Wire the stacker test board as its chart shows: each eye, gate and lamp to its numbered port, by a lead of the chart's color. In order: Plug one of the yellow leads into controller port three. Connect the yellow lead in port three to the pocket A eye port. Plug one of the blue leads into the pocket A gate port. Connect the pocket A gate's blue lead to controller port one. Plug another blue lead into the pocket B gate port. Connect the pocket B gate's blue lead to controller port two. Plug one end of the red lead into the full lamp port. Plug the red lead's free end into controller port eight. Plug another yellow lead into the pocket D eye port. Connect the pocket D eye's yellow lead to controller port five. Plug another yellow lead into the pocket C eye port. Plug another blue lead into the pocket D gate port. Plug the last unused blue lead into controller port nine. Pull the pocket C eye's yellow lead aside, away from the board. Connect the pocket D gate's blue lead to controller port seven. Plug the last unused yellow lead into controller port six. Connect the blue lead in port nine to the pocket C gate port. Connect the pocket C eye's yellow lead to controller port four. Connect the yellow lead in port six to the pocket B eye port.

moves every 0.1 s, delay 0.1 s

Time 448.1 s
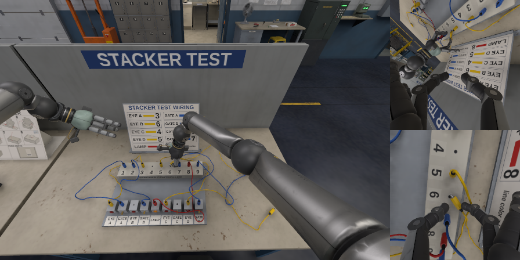C545 R475676366474597504475489596023t500479645i523603629m500520646r477603629e546590311 L417619371573565522438549562023t500521645i523398629m500481647r477401633e374562280 E500545

hold
R501500501
R501503503
R501504502
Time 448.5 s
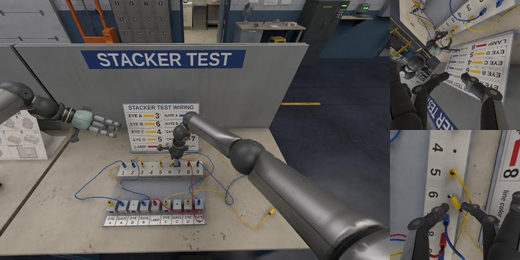C545 R475676367474596504475489596023t500479645i523603629m500520646r477603629e545590311 L417619371573565522438549562023t500521645i523398629m500481647r477401633e374562280 E500545

R502505500
R502505498
R503505498
R502503498
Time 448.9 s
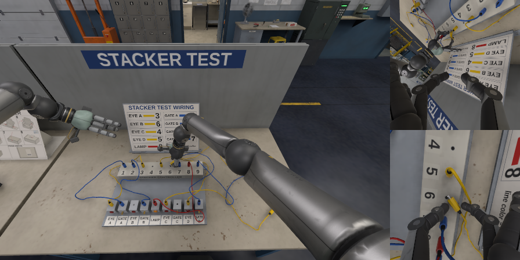C545 R475679368474597504474489596023t500479645i523603629m500520646r477603629e541589310 L417619371573565522438549562023t500521645i523398629m500481647r477401633e374562280 E500545

hold
R502500497
hold
Rt500499501
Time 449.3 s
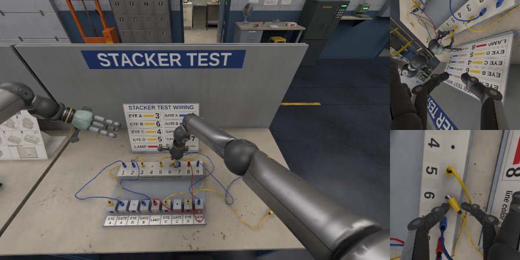C545 R475680368474597504474489596022t500480644i523603629m500520646r477603629e540589310 L417619372573565522438549562023t500521645i523398629m500481647r477401633e374562280 E500545

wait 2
Rt500502500m500497500
Rt500504500m500496500
Rt500505500
Rm500496500
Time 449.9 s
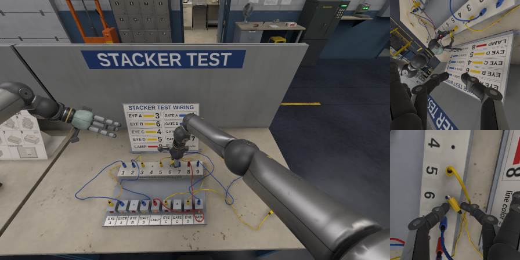C545 R475679368474597504474489596020t500481645i523603629m500518646r477603629e540589310 L417619372573565522438549562023t500521645i523398629m500481647r477401633e374562280 E500545

Rt500504500m500496500
Rt500499500m500501500
Rt500506498i500498502m500491497r500498502
Rt500507498i500494505m500489496r500494505
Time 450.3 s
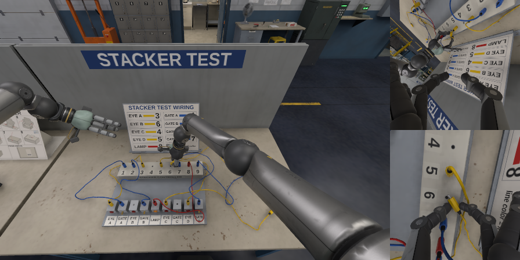C545 R475680368474597504474489596014t500484645i523603629m500515647r477603629e540589310 L417619372573565522438549562023t500521645i523398629m500481647r477401633e374562280 E500545

Rt500506498m500491497
Ri500494505r500494505
Ri500495504m500494498r500495504
hold
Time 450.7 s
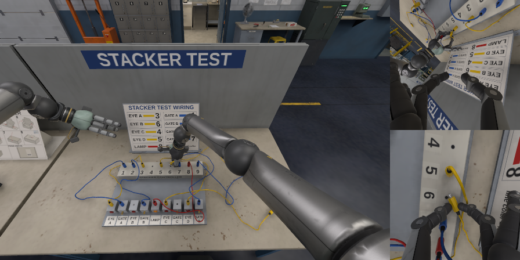C545 R475680368474597504474489596010t500485644i523597633m500513646r477597633e540589310 L417619372573565522438549562023t500521645i523398629m500481647r477401633e374562280 E500545

hold
R501497496
R499495495
R497495491
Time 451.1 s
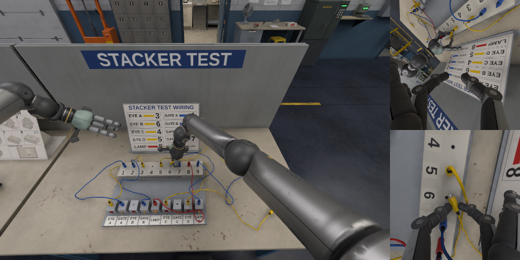C545 R475679368474597504475489596008t500486644i523594636m500512645r477594636e541589310 L417619372573565522438549562023t500521645i523398629m500481647r477401633e374562280 E500545

R495497488
R494499487m500497499
R493500488t500502500
R496502491
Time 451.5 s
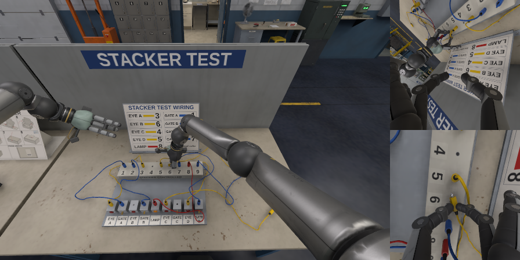C545 R472678364474597504475489596003t500489643i523594636m500509644r477594636e543592310 L417619371573565522438549562023t500521645i523398629m500481647r477401633e374562280 E500545

R498504495
hold
Rm500496499
hold
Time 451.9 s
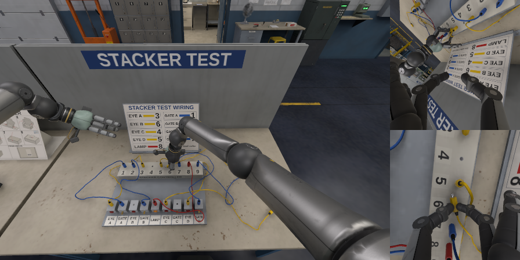C545 R471679363474596504475489596003t500489643i523594636m500510644r477594636e542592310 L417619372573565522438549562023t500521645i523398629m500481647r477401633e374562280 E500545

hold
hold
R501500497
R501498497t500498501i500502498m500499500r500502498
R501496498t500493501i500506495m500505501r500506495
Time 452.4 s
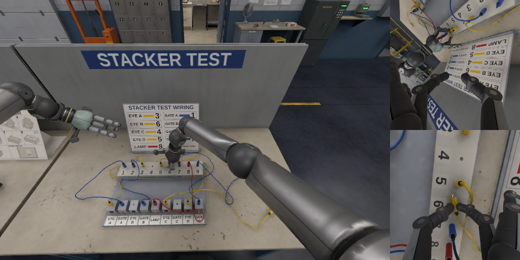C545 R471679363474597504475489596003t500489643i523594636m500510645r477594636e543592310 L417619372573565522438549562023t500521645i523398629m500481647r477401633e374562280 E500545

R501495498500500501500t500490502i500508493m500509502r500508493
R502496499498500504500i500507494m500510502r500507494
R504498499496499508500t500494501
R506499500495498511500
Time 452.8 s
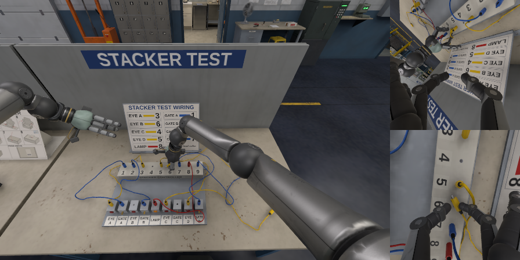C545 R471678363471596502475490596019t500481645i523601630m500518646r477601630e545592310 L417619371573565522438549562023t500521645i523398629m500481647r477401633e374562280 E500545

R506500501494497512500m500501500
R504501500494497513500
R503501498494497512500
R503498502496498511500
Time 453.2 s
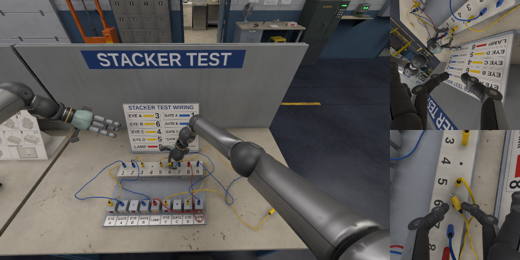C545 R472678363456590493472494596023t500479645i523602629m500519647r477602629e545592310 L417619371573565522438549562023t500521645i523398629m500481647r477401633e374562280 E500545

R503495501498499508500e489491501 Le503500505
R506498497497499506500e497495497
R506498494497498505500e496495497
hold
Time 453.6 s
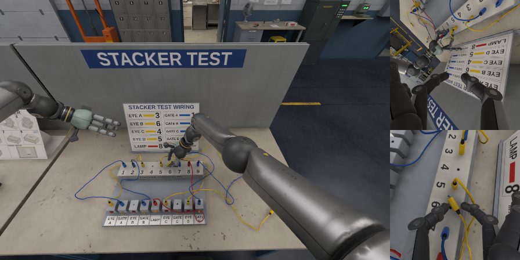C545 R473679364445583486470496595023t500479645i523602629m500519647r477602629e538587310 L417619371573565522438549562023t500521645i523398629m500481647r477401633e374562280 E500545

hold
hold
hold
hold
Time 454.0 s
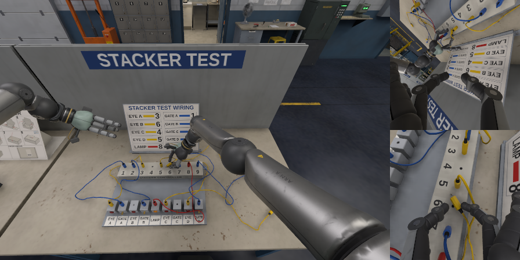C545 R473679364444582485470497595023t500479645i523602629m500519647r477602629e538587310 L417620371573565522438549562023t500521645i523398629m500481647r477401633e374562280 E500545

hold
hold
hold
R496495509502501501500e501498501
R493494511501499502500e503496504
